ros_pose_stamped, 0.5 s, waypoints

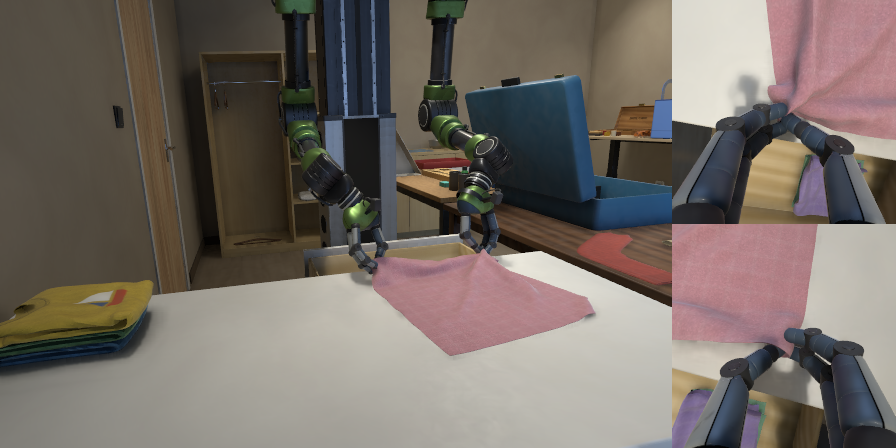R 404 -166 835, 55 3 -84, 23 -97 11, 0, tips 0 0 144, 12 9 142, -12 6 147. L 407 111 833, 31 -3 -95, 0 -100 3, 0, tips 0 6 144, 12 -5 146, -12 -2 147. Base. Camera 1226 -517 1149, -92 30 -24, 32 95 -4
right_pose: {position: {x: 0.4044, y: -0.1655, z: 0.8354}, orientation: {x: 0.950, y: 0.124, z: 0.286, w: 0.019}}
right_gripper: {position: 0.0000}
right_thumb: {thumb_x: 0.0000, thumb_y: -0.0004, thumb_z: 0.1442}
right_index: {index_x: 0.0115, index_y: 0.0087, index_z: 0.1416}
right_middle: {middle_x: -0.0115, middle_y: 0.0060, middle_z: 0.1468}
left_pose: {position: {x: 0.4075, y: 0.1110, z: 0.8329}, orientation: {x: 0.988, y: 0.001, z: 0.157, w: 0.014}}
left_gripper: {position: 0.0000}
left_thumb: {thumb_x: 0.0000, thumb_y: 0.0056, thumb_z: 0.1443}
left_index: {index_x: 0.0115, index_y: -0.0049, index_z: 0.1458}
left_middle: {middle_x: -0.0115, middle_y: -0.0020, middle_z: 0.1465}
base: {forward: 0.0000, left: 0.0000, turn_left: 0.000}

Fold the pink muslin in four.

right_pose: {position: {x: 0.4042, y: -0.1656, z: 0.8355}, orientation: {x: 0.951, y: 0.117, z: 0.285, w: 0.017}}
right_gripper: {position: 0.0353}
right_thumb: {thumb_x: 0.0000, thumb_y: -0.0289, thumb_z: 0.1440}
right_index: {index_x: 0.0115, index_y: 0.0261, index_z: 0.1479}
right_middle: {middle_x: -0.0115, middle_y: 0.0274, middle_z: 0.1456}
left_pose: {position: {x: 0.4071, y: 0.1112, z: 0.8328}, orientation: {x: 0.988, y: 0.001, z: 0.155, w: 0.013}}
left_thumb: {thumb_x: 0.0000, thumb_y: 0.0086, thumb_z: 0.1418}
left_index: {index_x: 0.0115, index_y: -0.0099, index_z: 0.1443}
left_middle: {middle_x: -0.0115, middle_y: -0.0070, middle_z: 0.1440}
base: {forward: 0.0003, left: 0.0000, turn_left: -0.001}
